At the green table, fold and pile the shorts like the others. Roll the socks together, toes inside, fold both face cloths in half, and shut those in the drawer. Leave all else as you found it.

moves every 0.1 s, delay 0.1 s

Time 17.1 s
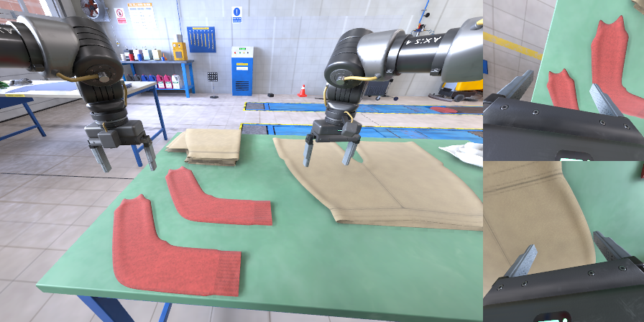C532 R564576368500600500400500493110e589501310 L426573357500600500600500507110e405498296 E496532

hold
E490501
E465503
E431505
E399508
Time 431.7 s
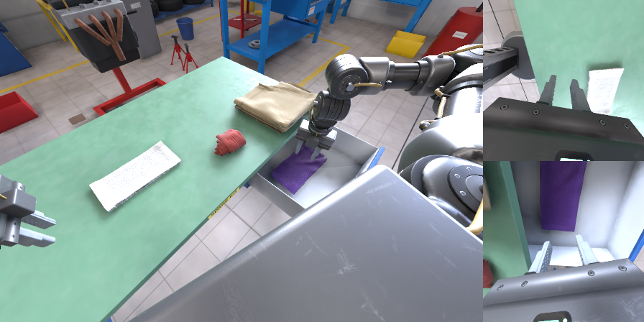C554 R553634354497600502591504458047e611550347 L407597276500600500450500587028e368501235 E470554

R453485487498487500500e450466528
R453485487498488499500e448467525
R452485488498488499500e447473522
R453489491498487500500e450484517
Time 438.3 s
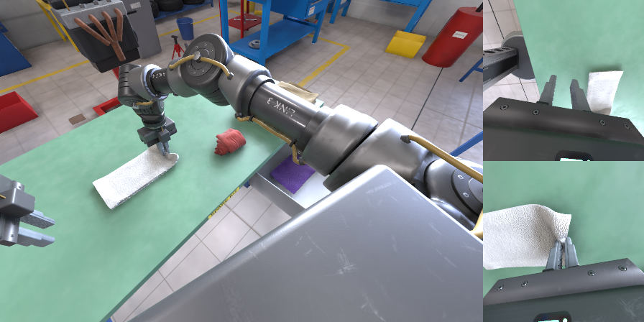C554 R428638360491599491565513575007e489547339 L407596276500600500450500587028e369501235 E470554

R500475497498500501500
R499473496498500502500
R499473496498500502500
R500472496498500502500
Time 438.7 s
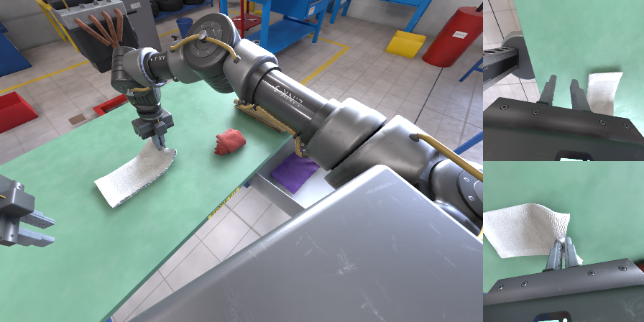C554 R428629359489599489565516575007e492542341 L407596276500600500450500587028e369501235 E470554

R500472495498500501500
R500472495498500501500
R500472496498500501500
R503470496
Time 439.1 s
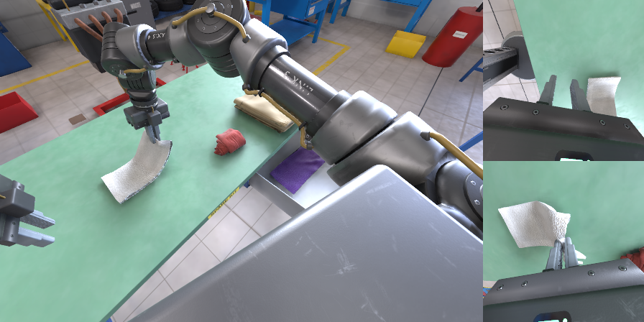C554 R428616357487598486564519574007e495533342 L407596276500600500450500587028e368501235 E470554

R506469495
R508467495
R508467494501500499500
R508466495
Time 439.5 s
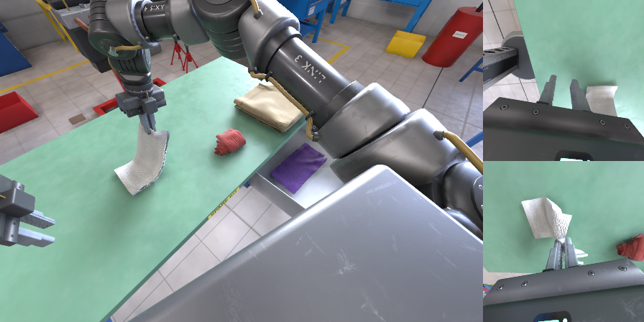C554 R430603355486598485564520574007e499523342 L407596276500600500450500587028e368501235 E470554

R507466494501500499500
R508467495
R509468495500500499500
R515469495501499499500e514473495
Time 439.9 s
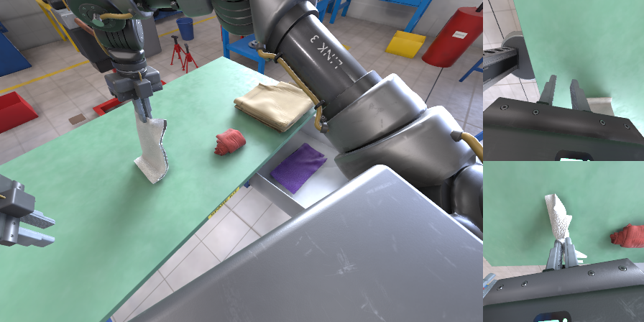C554 R433591353487598487564518574007e501516340 L407596276500600500450500587028e369501235 E470554

R520470493501497499500e520470497
R523472492501496499500
R524472492501496499500
R523472493502496499500
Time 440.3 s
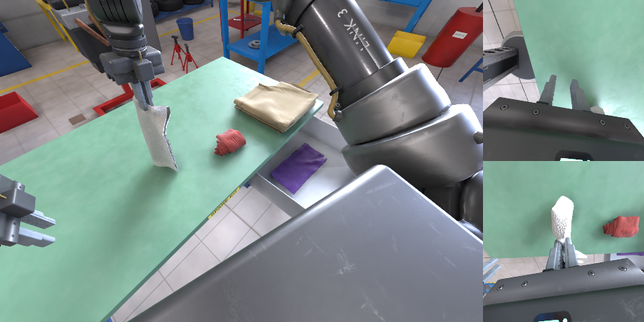C554 R442577350489599488561516577007e511503339 L407597276500600500450500587028e368501235 E470554

R523474493502496499500e524473493
R528482493501495499500e529477497
R533491494500495500500e534486505
R535497495499495500500
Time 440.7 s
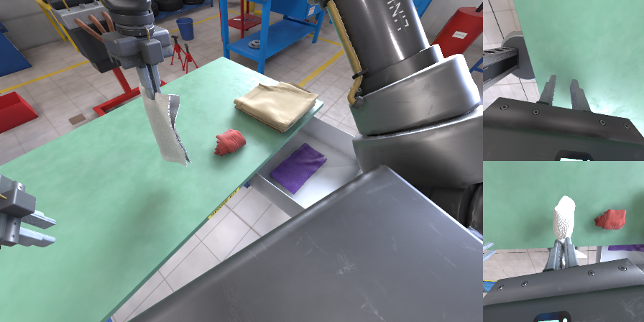C554 R452568347491599490557513581007e524495339 L407597276500600500450500587028e369501235 E470554

R535498496499495500500
R535498495500495500500
R534497494500495500500
R534497494500495499500
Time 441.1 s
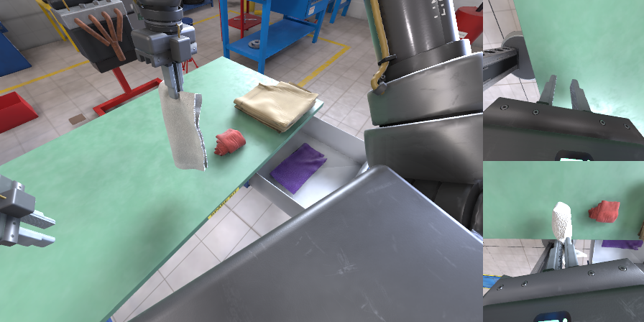C554 R467567345491599489551514585007e538493342 L407597276500600500450500587028e368501235 E470554

R534497495500495499500
R535498495500495500500
R533498495499495500500
R521498497
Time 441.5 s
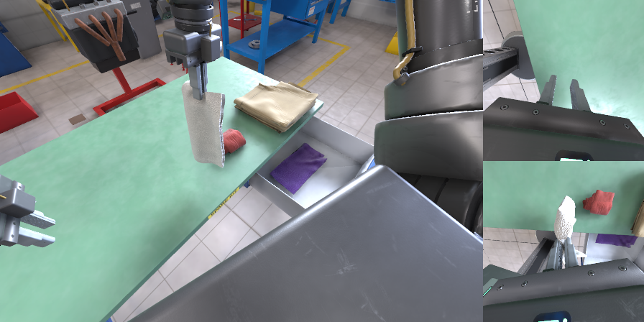C554 R481566343492599489545514588007e552492344 L407597276500600500450500587028e368501235 E470554

R508499499500498499500
hold
hold
hold
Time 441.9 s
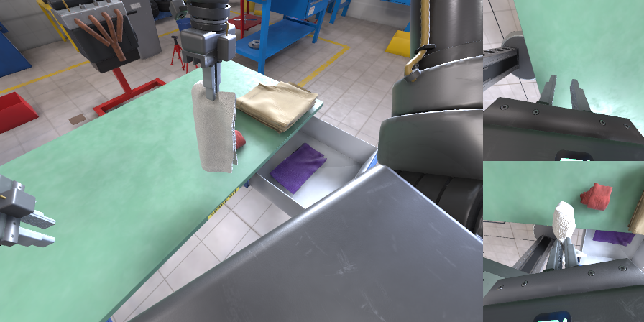C554 R485566343493599488544514589007e553492343 L407597276500600500450500587028e369501235 E470554

hold
hold
R501499500
hold
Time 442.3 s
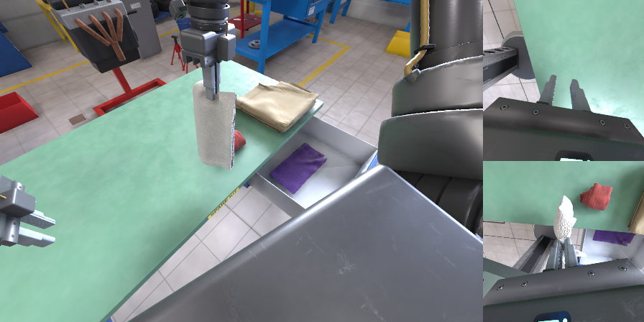C554 R484566343493599488544514589007e553492343 L407596276500600500450500587028e368501235 E470554

hold
hold
hold
hold
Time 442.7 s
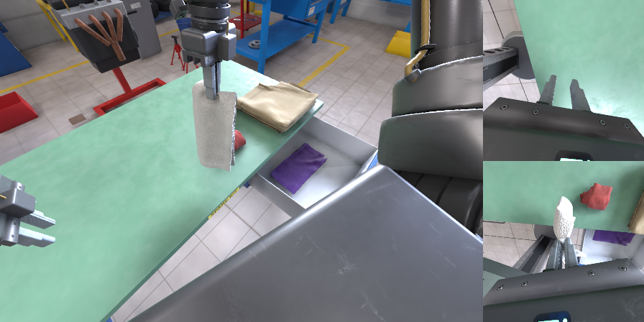C554 R485566343493599488544514589007e553492343 L407597276500600500450500587028e368501235 E470554

hold
hold
hold
hold
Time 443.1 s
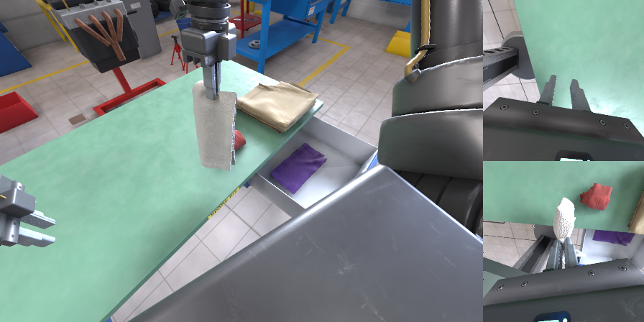C554 R485566343493599488544514589007e553492343 L407597276500600500450500587028e368501235 E470554

hold
hold
hold
hold
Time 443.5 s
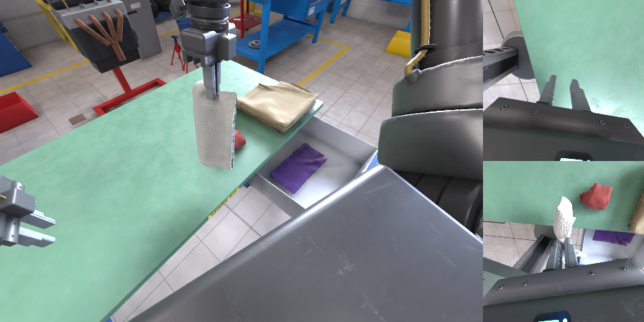C554 R485566343493599488544514589007e553492343 L407597276500600500450500587028e368501235 E470554

hold
hold
hold
hold
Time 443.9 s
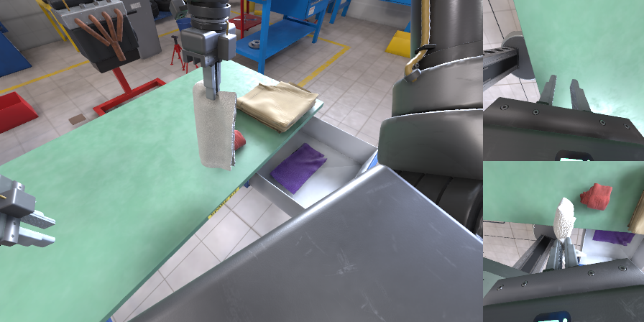C554 R485566343493599488544514589007e553492343 L407597276500600500450500587028e368501235 E470554

hold
hold
hold
hold
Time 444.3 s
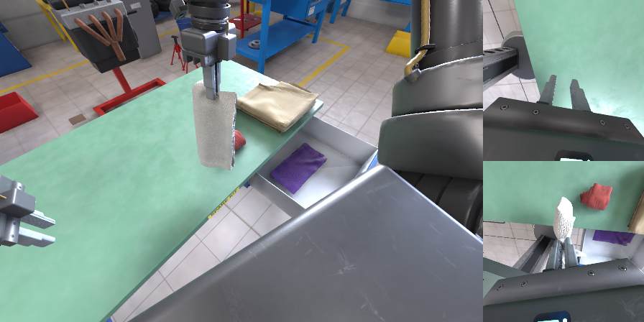C554 R485566343493599488544514589007e553492343 L407597276500600500450500587028e368501235 E470554

hold
hold
hold
hold
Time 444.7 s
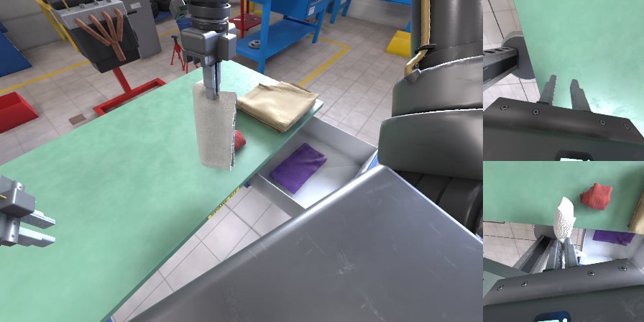C554 R485566343493599488544514589007e553492343 L407597276500600500450500587028e368501235 E470554

B500500499
B500500491
B500500475
L501500501 B500500457
R503500501 B500500443
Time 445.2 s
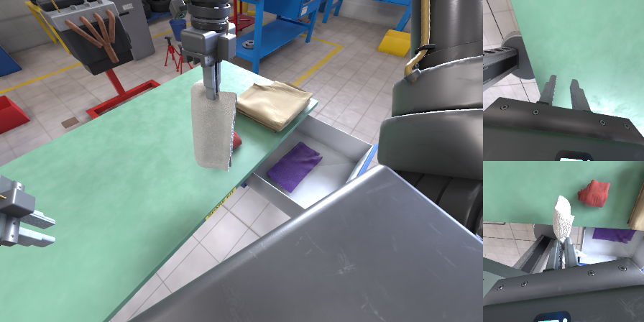C554 R485566343493599489544513589007e554492344 L407597276500600500450500587028e369501235 E470554

B500500434
L502499501 B500500430
B500500432
B500500438
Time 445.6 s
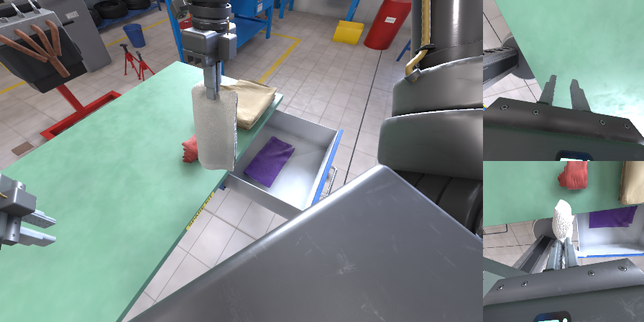C554 R485566343493599488543514589007e550492344 L407596277500600500450500587028e368501231 E470554

R500500499500501500500 L499500499 B500500451
B500500466
B500500483
R498499499
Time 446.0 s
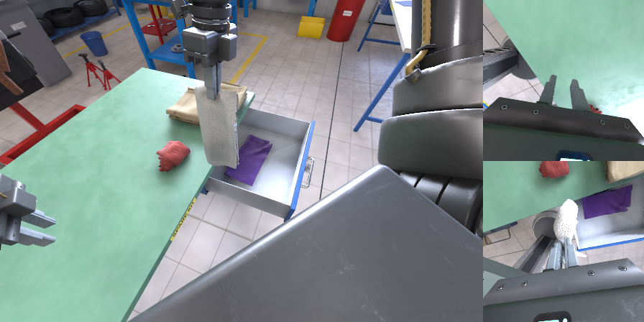C554 R485566343492599488544514589007e553492343 L407596276500600500450500587028e368501235 E470554

R497499499 L498500498
hold
R500500500
hold
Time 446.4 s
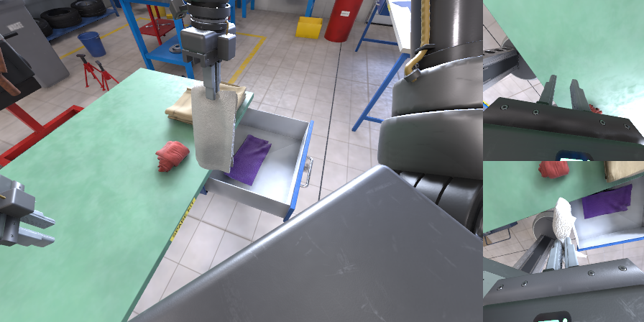C554 R485566343493599488544514589007e553492343 L407597276500600500450500587028e369501235 E470554

L501500500
hold
hold
hold
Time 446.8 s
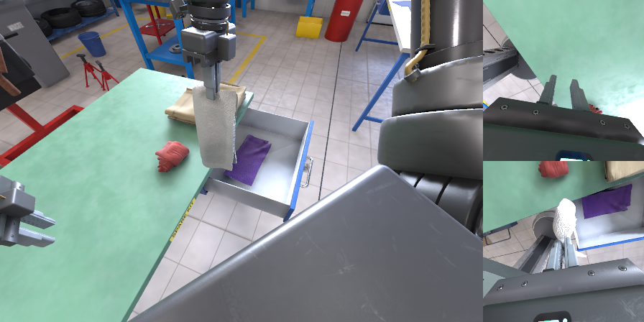C554 R485566343493599488544514589007e553492343 L407597276500600500450500587028e368501235 E470554

hold
hold
hold
hold
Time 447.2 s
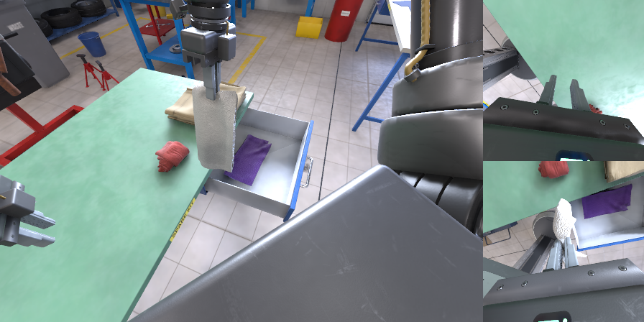C554 R485566343493599488544514589007e553492343 L407597276500600500450500587028e368501235 E470554

hold
hold
hold
hold
